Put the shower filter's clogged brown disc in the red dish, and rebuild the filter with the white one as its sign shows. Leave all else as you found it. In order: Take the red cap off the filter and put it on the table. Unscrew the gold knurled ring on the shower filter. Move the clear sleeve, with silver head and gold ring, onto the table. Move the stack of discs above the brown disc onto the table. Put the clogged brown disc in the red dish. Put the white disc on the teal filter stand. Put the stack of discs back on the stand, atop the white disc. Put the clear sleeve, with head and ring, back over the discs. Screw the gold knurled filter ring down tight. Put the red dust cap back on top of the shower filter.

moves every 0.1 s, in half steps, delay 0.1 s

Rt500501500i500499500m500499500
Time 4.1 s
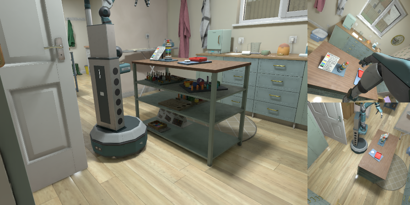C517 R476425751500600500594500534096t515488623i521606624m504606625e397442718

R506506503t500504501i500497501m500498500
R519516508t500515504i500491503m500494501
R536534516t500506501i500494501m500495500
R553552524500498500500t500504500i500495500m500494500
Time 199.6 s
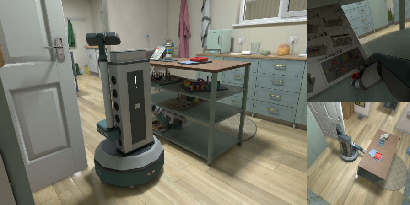C517 R554740771503550586600500496009t515528624i516562625m506544574e486648685

R500488498t501510498m500500497
R498482498t501509498i501492498m500500497
R496480496m500500497
R493476495
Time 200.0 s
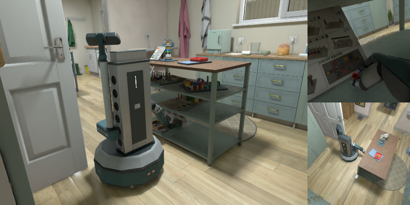C517 R554737771503550586600500496009t515529624i515562626m506544570e487645686

R491476491m500500497
R493484493
hold
R500500500m500500497
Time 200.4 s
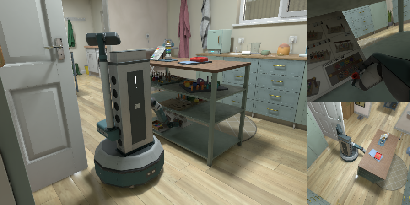C517 R553734769503550586600500496009t515529624i515562626m506544567e488638687

hold
R498498498
R491494489m500501498
R479490478
R465484460
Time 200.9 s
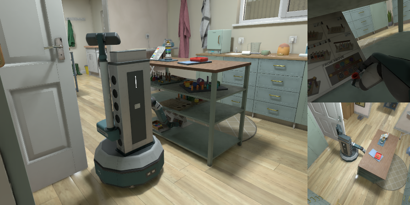C517 R552733768503550586600500496009t515529624i515562626m506544564e488636687

R451478445500500500500
R442474436
R438474433
R435468431500500500500
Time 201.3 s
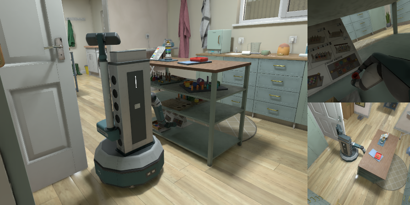C517 R542728756504550586600500496009t515529624i515562626m506545563e489621687

R436460433
R440448437
R442440438502500500500
R445430442
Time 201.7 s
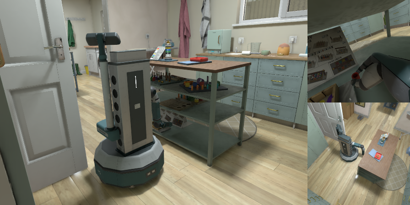C517 R529719741504550586600500495009t515529624i515562626m506545563e489606686

R447424446500500500500
R449424446
R447432442
R442444436502502500500
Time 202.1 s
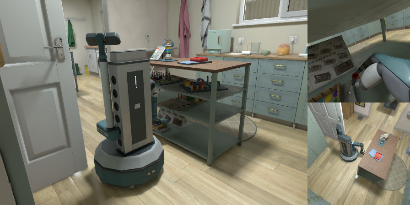C517 R520706731505551586600500495009t515529624i515562626m506545563e487594683

R440456433
R440470435
R443480440500502500500
R456488453
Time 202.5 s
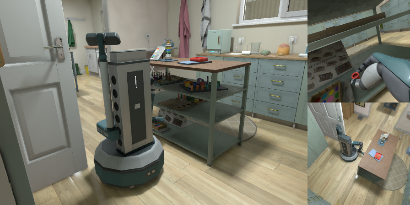C517 R509696717506550586600500493009t515529624i515562626m506545563e485585680

R470492467
R484496484
R493500495
hold
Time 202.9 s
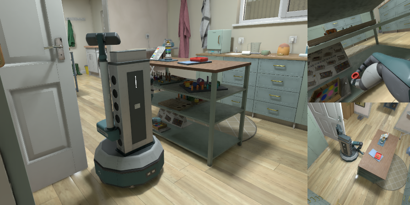C517 R502694709507550586600500493009t515529624i515562626m506545563e485585679

hold
hold
R500496500
R500490500e498490500
R500484500e500482500
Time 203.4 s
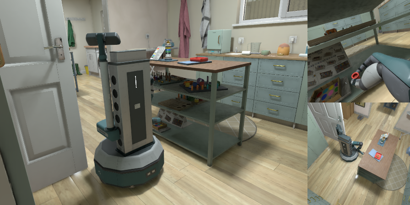C517 R502694709507550586600500493009t515529624i515562626m506545563e485584679

R500478500e500476502
R500470500e500470502
R500464500e500464502
R500458500e500458500
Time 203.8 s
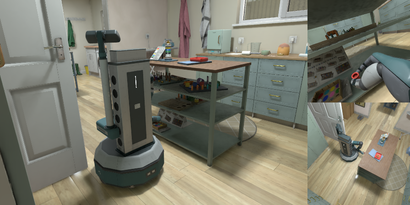C517 R502689709506550586600500493009t515529624i515562626m506545563e485580679

R500454500e498452498
R500448500e496446496
R500452500e496450498
R500458500e498456500
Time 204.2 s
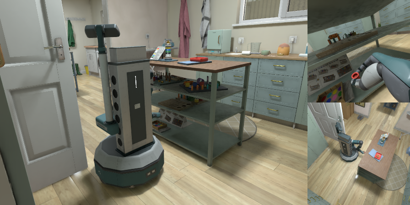C517 R502679709506550586600500493009t515529624i515562626m506545563e484570679

R500460500e500460500
R500460500e500458500
R500460502e500460502
R500460502e500460502
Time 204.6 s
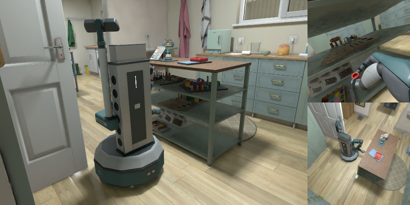C517 R502671709506550586600500493009t515529624i515562626m506545563e484561679

R500458500e500458500
R500458500e500458500
R500460500e500460502
R500458500e500458500
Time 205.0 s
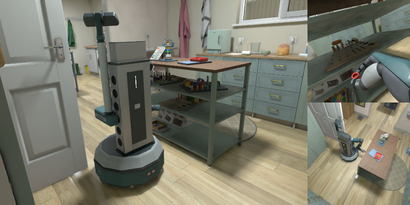C517 R502662709506550586600500493009t515529624i515562626m506545563e484553679

R498458500e500456500
R500458500e500458500
R500460500e500460500
R500462500e500462500
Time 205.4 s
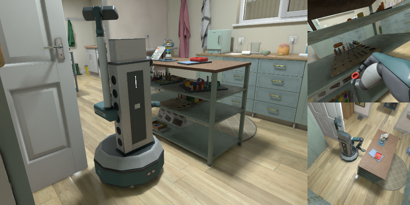C517 R502653709506550586600500493009t515529624i515562626m506545563e484544679

R500462500e500462500
R500460500e500460500
R500458500e500458500
R500458500e500458500
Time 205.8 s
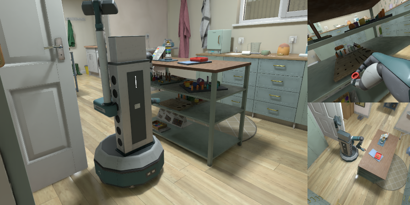C517 R502645709506550586600500493009t515529624i515562626m506545563e484536679

R500460500e500458500
R500464500e500462502
R500462500e500462502
R500460500e500460502
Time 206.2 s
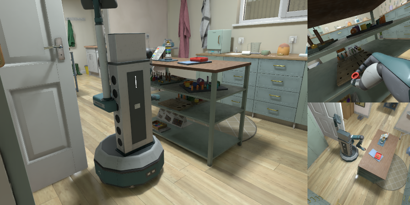C517 R502636709506550586600500493009t515529624i515562626m506545563e484525679

R500460500e500460502
R500458500e500456500
R500458500e500456500
R498460500e500460500
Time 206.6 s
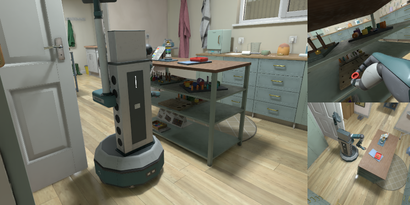C517 R502627709506550586600500493009t515529624i515562626m506545563e484517679

R500462500e500462502
R500460500e500458500
R500460500e500460500
R500460500e500460500
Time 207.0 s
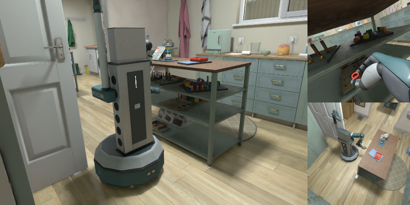C517 R502619709506550586600500493009t515529624i515562626m506545563e484509679

R500460500e500460502
R500458500e500458500
R500458500e500458500
R500458500e500458500
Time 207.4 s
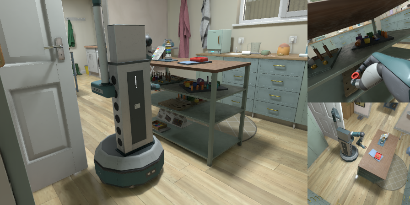C517 R502611709506550586600500493009t515529624i515562626m506545563e484500679

R500458500e500458500
R500458500e500458500
R500458500e500458500
R500462500e500462502
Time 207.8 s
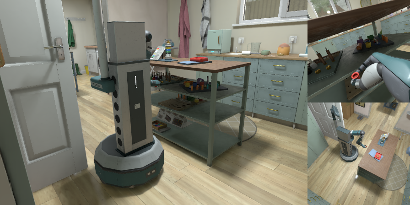C517 R502603709506550586600500493009t515529624i515562626m506545563e484493679

R500466500e502468504
R498472500e505474505
R498480500e502482504
R500488500e500488502
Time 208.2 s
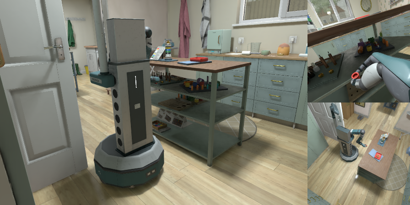C517 R502596709506550586600500493009t515529624i515562626m506545563e485486679

hold
hold
hold
hold
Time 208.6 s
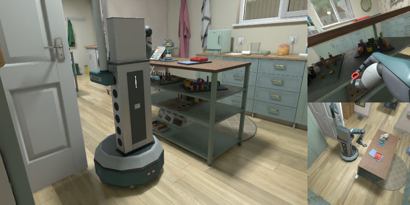C517 R502594709506550586600500493009t515529624i515562626m506545563e485485680

R500502500494500503500
R498504500487498508500
R496506498479496511500
R496506496471492511500
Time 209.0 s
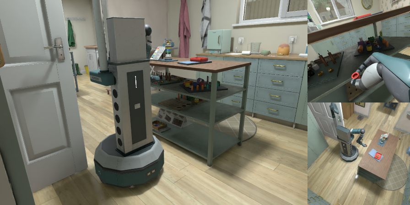C517 R501595709504555583600503494009t515529624i515562626m506545563e484483679

R494502497465490512500
R491496495463486512500
R487490493465484508500
R487484493466480504500
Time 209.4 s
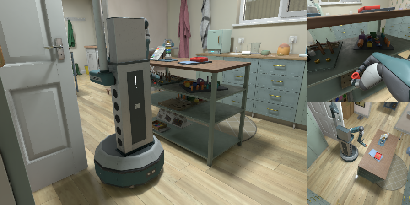C517 R499596707493573568600510500009t515529624i515562626m506545563e478471673

R487476493466476502500
R489468495468474500500
R492460497471472495500
R494454499475470491500
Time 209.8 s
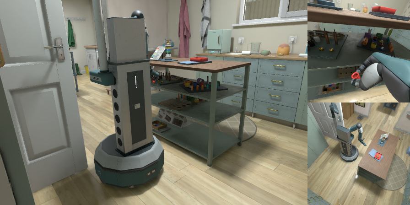C517 R496590705482588544598511517009t515529624i515562626m506545563e467456663

R496448502478468488500
R501444506482468484500
R505440511486468482500
R510438515487470479500
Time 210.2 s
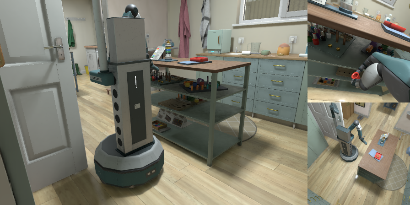C517 R497579705485595528592504538009t515529624i515562626m506545563e458447654

R512436517489470477500
R512436517489470477500
R510436517489470475500
R510438517491470475500
